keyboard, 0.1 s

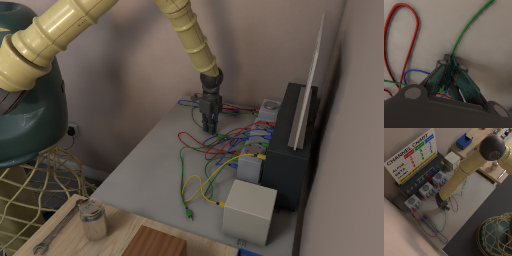R 73 691 1042, 0 100 0, 69 0 73, 3. Base. Camera 709, 0 55 83, 100 0 0

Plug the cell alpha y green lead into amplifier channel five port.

> a1 r7 w1 x3
